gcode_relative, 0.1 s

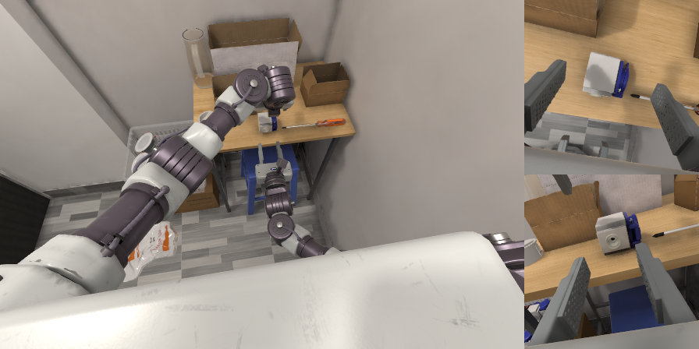R 580 -107 776, 100 -4 -1, -4 -100 0, 50. L 668 -121 856, 55 -2 -84, -3 -100 0, 95. Camera 120 -11 1409, 48 -8 -87, -16 -99 0

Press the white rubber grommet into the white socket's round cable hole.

T2 G91 G1 X-1.6 Y0.6 Z4.9
